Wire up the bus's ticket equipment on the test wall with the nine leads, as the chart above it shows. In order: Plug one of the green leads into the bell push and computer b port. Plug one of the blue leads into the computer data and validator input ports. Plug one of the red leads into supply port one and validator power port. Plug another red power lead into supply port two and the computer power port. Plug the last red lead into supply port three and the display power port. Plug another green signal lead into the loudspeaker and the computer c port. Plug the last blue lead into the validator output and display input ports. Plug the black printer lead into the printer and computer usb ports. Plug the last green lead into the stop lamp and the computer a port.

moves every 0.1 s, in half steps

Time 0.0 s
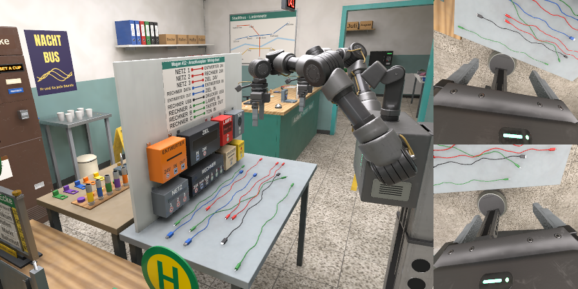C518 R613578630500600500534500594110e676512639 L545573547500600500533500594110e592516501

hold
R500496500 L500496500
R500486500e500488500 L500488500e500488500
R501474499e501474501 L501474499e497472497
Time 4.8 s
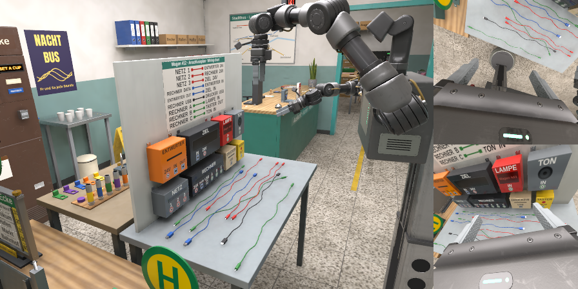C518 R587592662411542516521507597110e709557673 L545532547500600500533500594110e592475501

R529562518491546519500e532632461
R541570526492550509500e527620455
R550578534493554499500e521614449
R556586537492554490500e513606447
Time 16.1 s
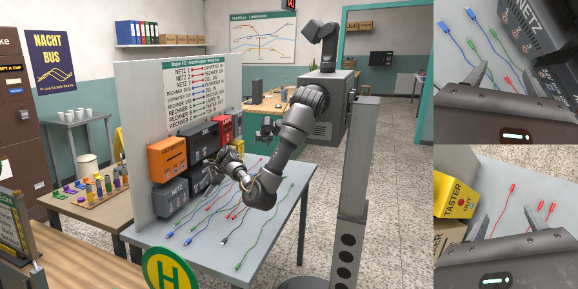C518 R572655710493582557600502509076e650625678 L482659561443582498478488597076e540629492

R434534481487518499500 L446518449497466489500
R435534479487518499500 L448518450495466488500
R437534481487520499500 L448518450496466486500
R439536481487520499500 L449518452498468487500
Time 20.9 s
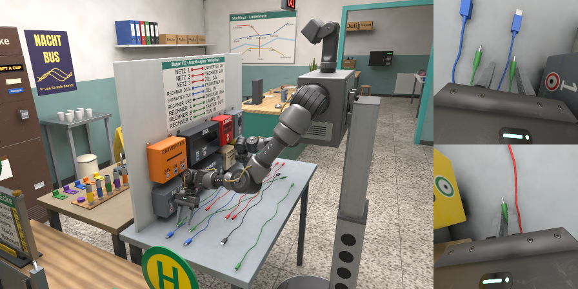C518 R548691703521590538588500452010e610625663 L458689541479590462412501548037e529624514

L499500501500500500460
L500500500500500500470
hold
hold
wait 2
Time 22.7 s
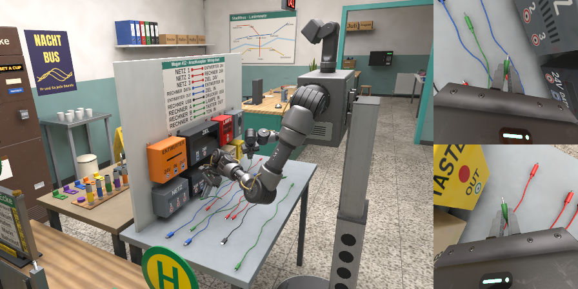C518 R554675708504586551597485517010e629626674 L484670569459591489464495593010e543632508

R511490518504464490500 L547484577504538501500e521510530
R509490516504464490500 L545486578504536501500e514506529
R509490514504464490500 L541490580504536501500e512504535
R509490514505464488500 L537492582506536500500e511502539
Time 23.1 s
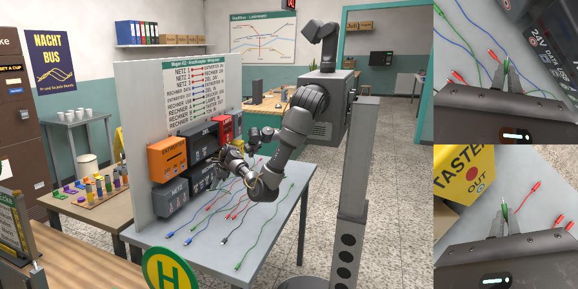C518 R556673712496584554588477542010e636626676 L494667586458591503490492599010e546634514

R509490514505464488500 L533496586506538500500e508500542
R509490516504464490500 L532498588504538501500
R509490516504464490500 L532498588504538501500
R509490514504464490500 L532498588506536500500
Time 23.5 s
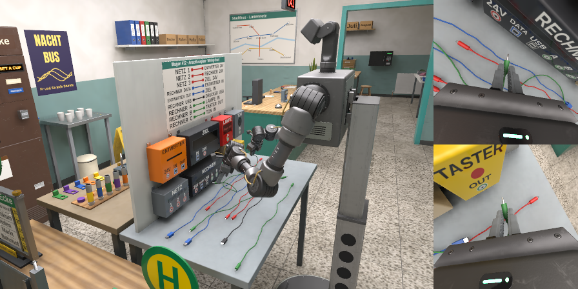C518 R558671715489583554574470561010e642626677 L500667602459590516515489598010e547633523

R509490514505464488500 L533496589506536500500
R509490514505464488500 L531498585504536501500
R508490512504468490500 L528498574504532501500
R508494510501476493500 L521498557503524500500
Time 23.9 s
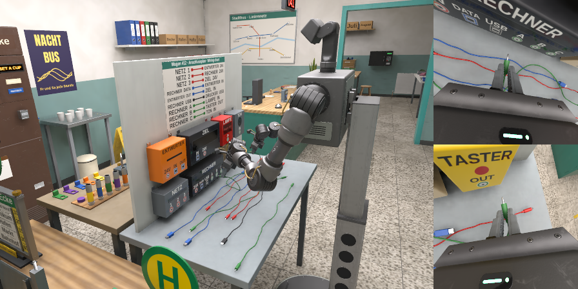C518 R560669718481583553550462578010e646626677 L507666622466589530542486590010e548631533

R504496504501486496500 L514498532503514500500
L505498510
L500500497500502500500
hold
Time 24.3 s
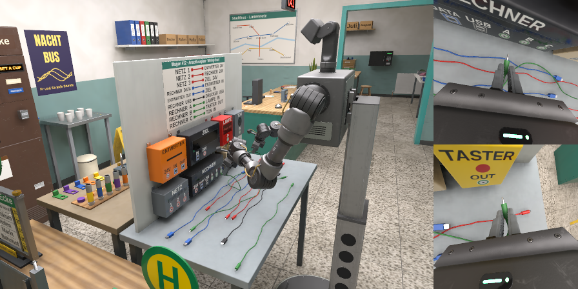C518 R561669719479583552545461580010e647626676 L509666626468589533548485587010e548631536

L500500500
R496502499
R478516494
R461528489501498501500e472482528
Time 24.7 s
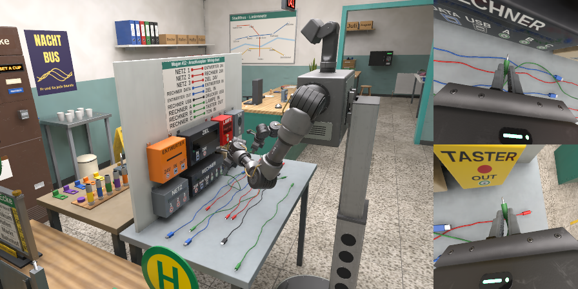C518 R559670718480583552545461580010e645625677 L509666626468589533548486586010e548631536

R456530490e465480527
R460526494
R467518498
R475508504
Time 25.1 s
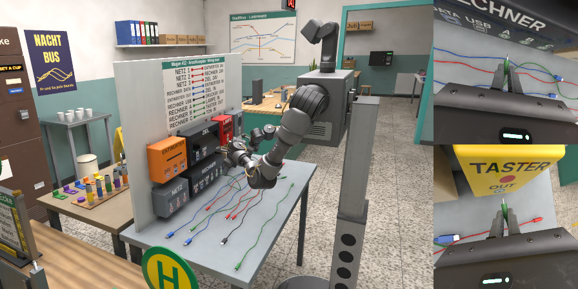C518 R550676717479583552544460580010e638622682 L509666626468589533548485586010e548631536

R488500505
hold
hold
R496498502
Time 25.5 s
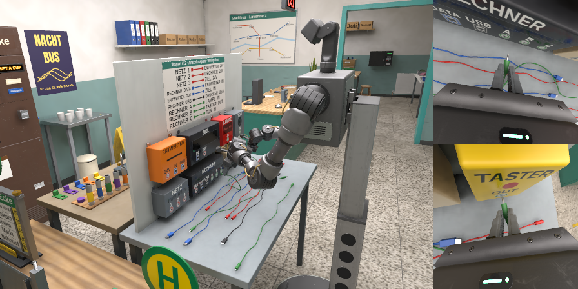C518 R549676718479583552544460580010e636622682 L509666626468589533548486586010e548631536

R486498506
R478498510
R477498511
R478498513
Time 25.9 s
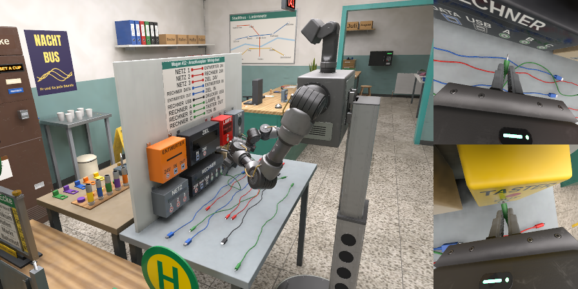C518 R546676719480583552544460581010e633621682 L509666626468589533548485586010e548631536

R479498511
R481498512
R481498512
R482498511
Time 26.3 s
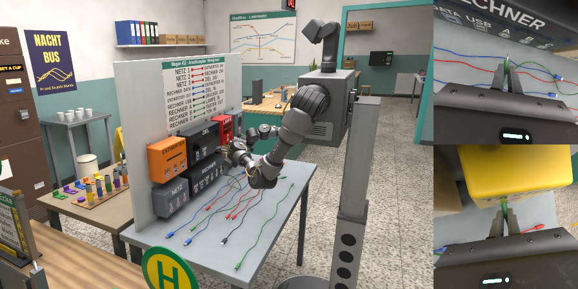C518 R545676719480583552544460581010e631621681 L510666626468589533548485586010e548631536

hold
hold
hold
R492498506
R499496501
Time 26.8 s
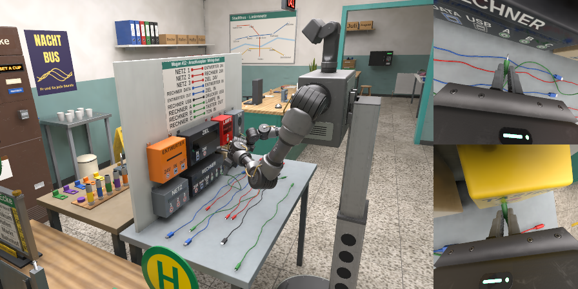C518 R545676719480583552544460581010e631621681 L510666626468589533548485586010e548631536

R500496500
R500496500
hold
hold
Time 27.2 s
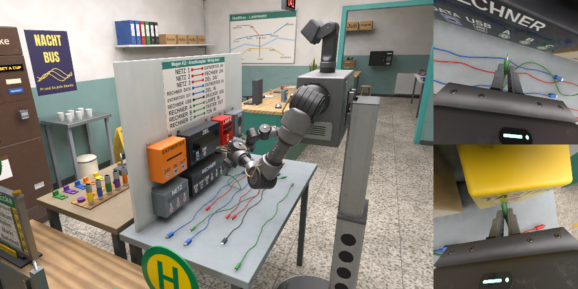C518 R545676719479583552544460581010e632621682 L509666626468589533548486587010e548631536

R500498500500500500513 L499504507
L499510516
L498512523
R500498500 L498514523
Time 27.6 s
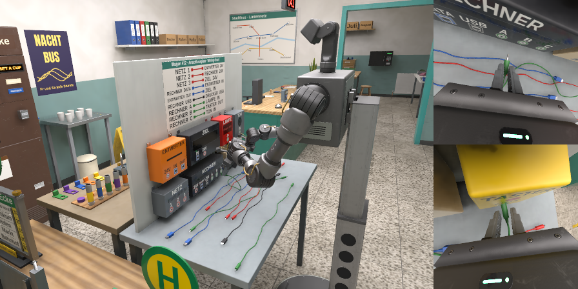C518 R545675720479583552544461581023e632621682 L509668629468589533548486587010e546630538

L499514526
R503498497 L500516527501500499500
R511484485 L499516526
R521468473 L500514524
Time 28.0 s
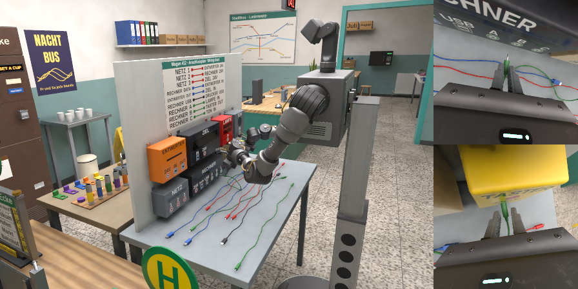C518 R546674718479583552544461581023e633622681 L509671634468589533548485587010e544627542

R541464469 L500510521
R562470470500504500500 L498508517
R572480473500512500500 L496508513
R571488475500520500500 L496504510
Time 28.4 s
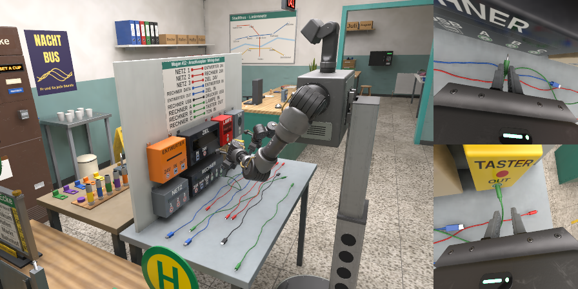C518 R555668713480583552546461580023e644626676 L508673638468589533548485587010e543625545

R557494481500526500500 L493502510
R539498487500532500500 L490502508
R525500490501530499500 L489502506
R518500492501524499500 L490502505
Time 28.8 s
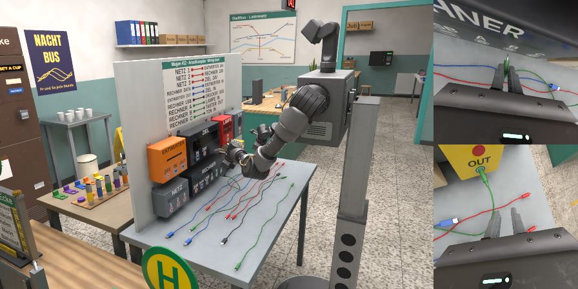C518 R566667709491583556562461568023e647627675 L506674640468589533548485586010e542624547

R511500497500514500500 L495500503
R504500498
R501500499500502500500
hold
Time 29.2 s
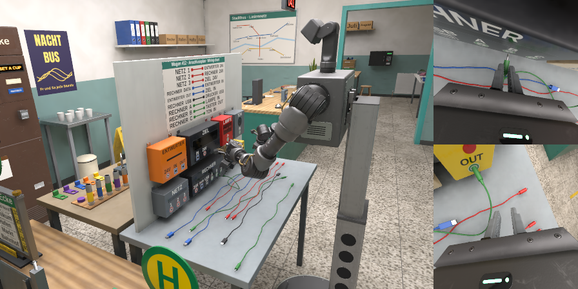C518 R568667708495583556567461563023e647627675 L506674641468589533548485586010e542624548

hold
L497500500
L490500505
L484500509
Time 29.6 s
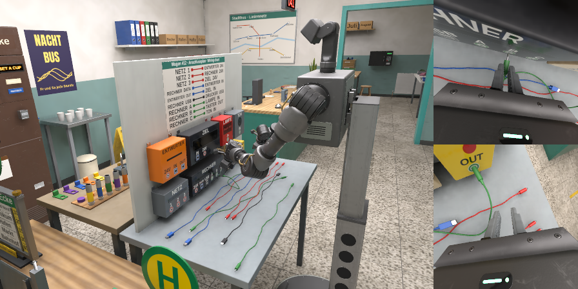C518 R568667708495582556567461563023e647627675 L505674641468589533548485586010e542623548

L479498511
L478500513
L478500513
L479498511
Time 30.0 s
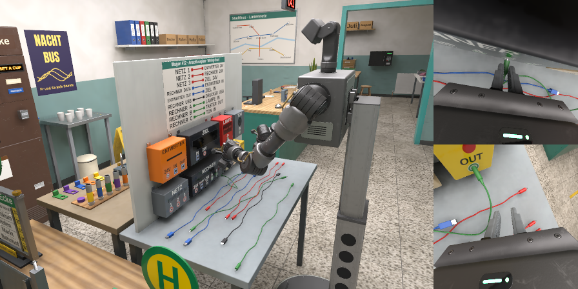C518 R568667708495582556567461563023e647627675 L502674643470590532548485586010e541621552

L478498510
L481498510
L479498511
hold
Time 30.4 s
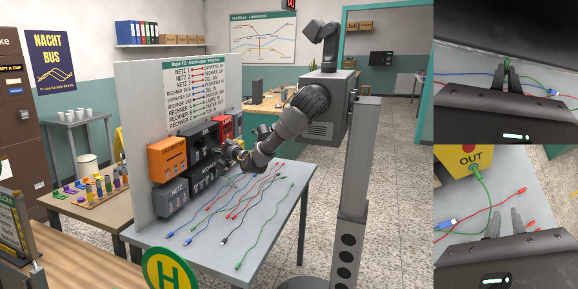C518 R568666708495582556567461563023e647627675 L502674643470590532548486586010e540620553

hold
L490498505
L500498500
L501498499
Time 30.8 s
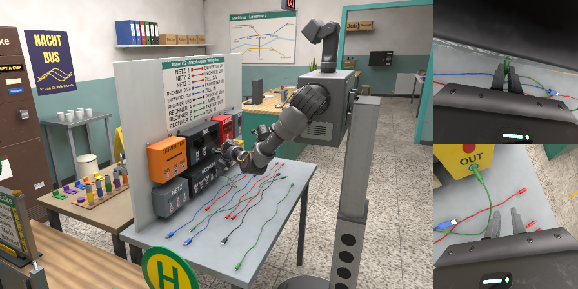C518 R568667708495582556567461563023e647627675 L502674643469589532548485587010e540621551

hold
hold
L501498499500498500513
hold
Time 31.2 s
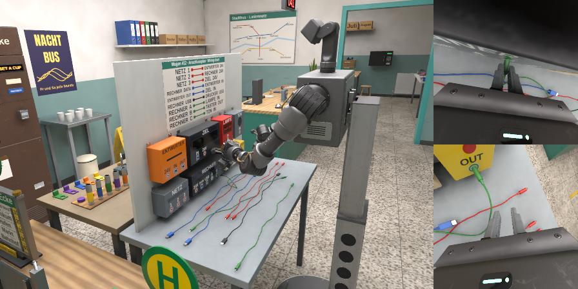C518 R568667708495583556567461563023e647627675 L502674643468589533548485587010e540621551

L501500499500500500500
hold
R499500499500500500505 L503496497
R494500495500506503500 L512480489
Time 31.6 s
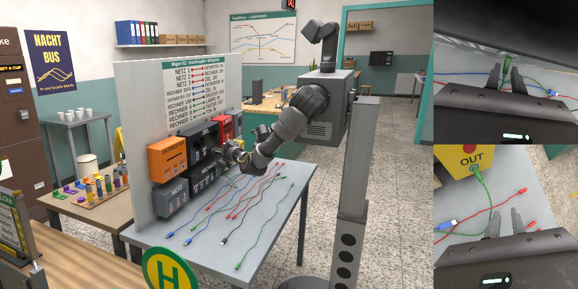C518 R567667708495582556567461563023e647627675 L502674643468589533548485587023e541621550

R485500489500512506500 L524466479
R479498484502516510500 L540464461499500501500
R476498479501518511500 L551468443499498501505
R476498479501520511500 L535478422499490501500
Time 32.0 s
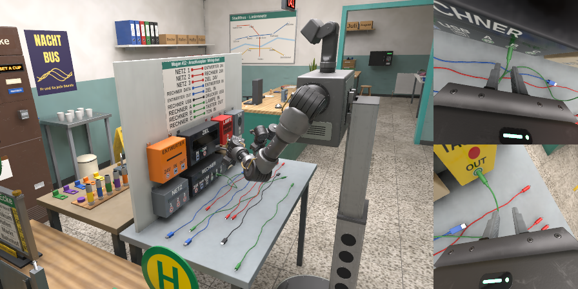C518 R563667705496582557575465555028e643626677 L510667635468589532547486587028e546628543

R475498480501520511500 L511488407497482503500
R474498482501520511500 L476498401496476504500
R473500479501518511500 L449502401496472504500
R475500480501518511500 L437502406496470504500
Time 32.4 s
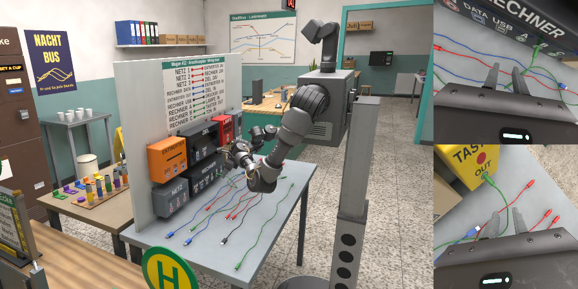C518 R558667701498581558585471543028e636625677 L506665615461588525533488594028e546632528

R475500480501520511500 L438502404496468504500
R475500480501520511500 L438502404496468504500
R476500481502520513500 L440502406496468504500
R476498481501520511500 L440502406495468506500
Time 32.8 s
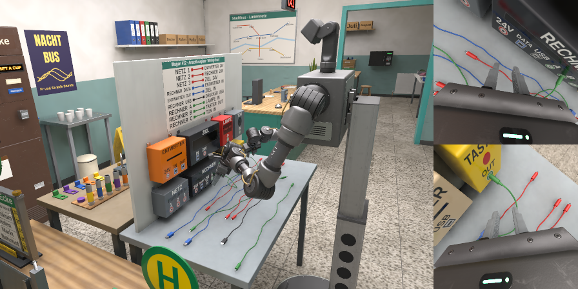C518 R553667697500580559593478530028e629624677 L493665595453588513511491599028e542632515

R475498480501520511500 L440500403495470506500
R475500480501518511500 L440500403496470504500
R475500480501518511500 L441502404496468504500
R476500479501520511500 L441500404495468506500
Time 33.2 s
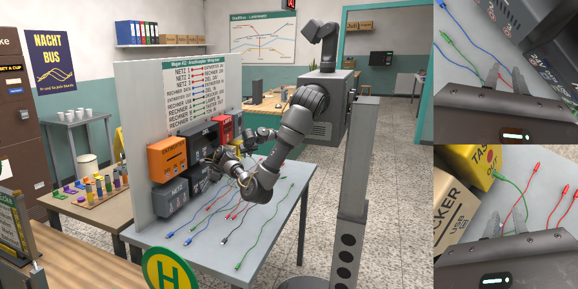C518 R547667693502580560598486516028e623623676 L480666575449586499488494599028e538630504

R475498480501520511500 L441500404495468506500
R475498480501520511500 L442500405496470504500
R476500481502520513500 L444500404496470504500
R478502480501520511500 L444500404496470504500
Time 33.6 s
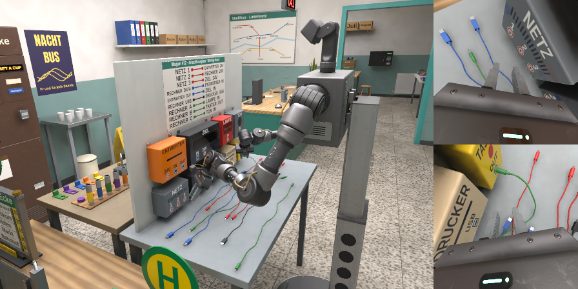C518 R542667689504580560600495501028e616622674 L467666554448584485467496594028e535627496

R479504481502520510500 L442500403495468506500
R482510484500520508500 L442500405495468506500
R485514487500520508500 L444502407497470506500
R491522489500522506500 L447506412497470506500
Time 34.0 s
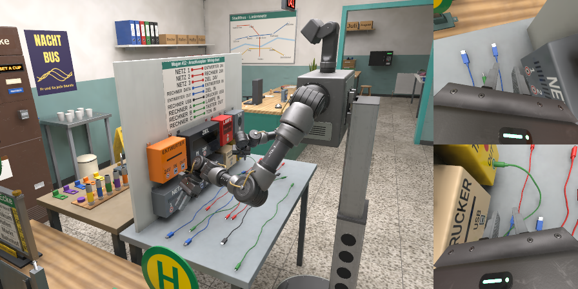C518 R538669685508580560599501485028e609621670 L454666534450581471446497584028e531623489

R497530492502522504500 L456512420496468504500
R503536494500522503500 L470530444497464503500
R505540497500520500500 L487550470499464501500
R505536497500518500500 L498556490499470501500
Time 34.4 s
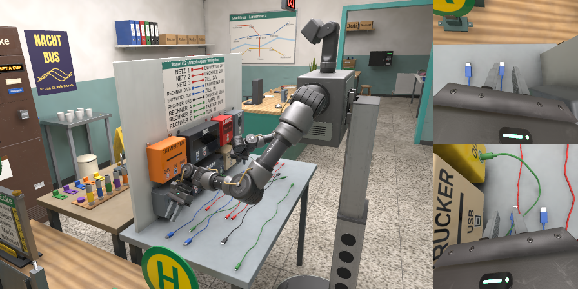C518 R538676684516579558595503469028e605622666 L447673521458580457426497568028e527620491

R504526498500514500500 L503546497499476501500
L503526500500486500500
R501502499
hold
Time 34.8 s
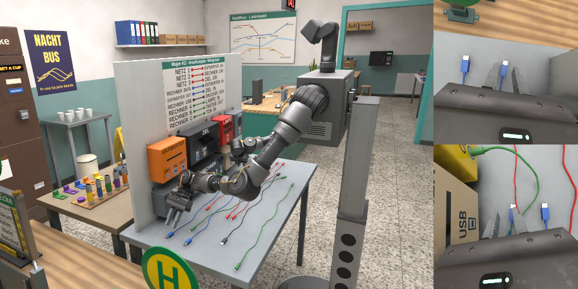C518 R538679684520579557593503463028e603622663 L447679521463580452419497559028e525620496

L501498499500500500500
R501502501500502500494 L500502500
R504508498501512501500 L500512503499500499500
R504512496500524503500 L502522504e492498509
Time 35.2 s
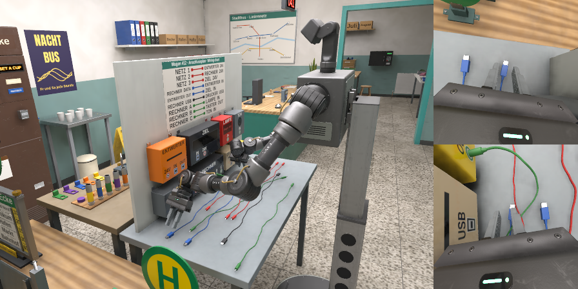C518 R539680683522579557592503460022e603622663 L448680521463579452419498559028e525621497

R507516493500530503500 L500526503497500497500
R507518493502532504500 L499526501
R507522495503528503500 L502524504500500497500
R505524497501520501500 L502520504
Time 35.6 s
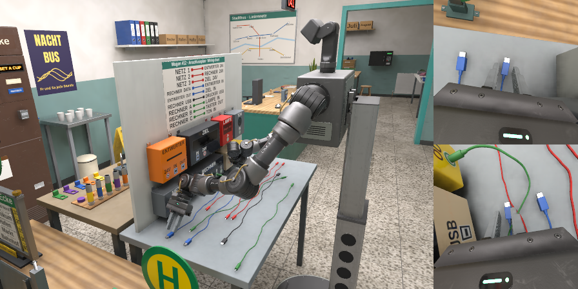C518 R540684682532579552581506441022e598621658 L448685521464579451419500559028e524620500

R504526498 L500516503
R501524499 L500514500
R500516500 L500514500
L500516500
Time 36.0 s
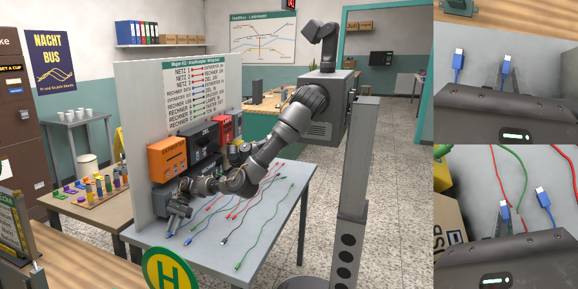C518 R541689682534579551578506438022e596621655 L448688522464580451419500559028e524620502

L500510500
hold
R500500500500502500478 L501500499500500500472
hold
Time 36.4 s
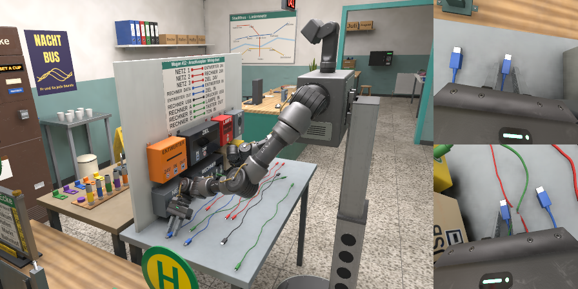C518 R541689682534579550578506438022e595621655 L448690522464580451419500559028e524620502

hold
L500500500
hold
hold
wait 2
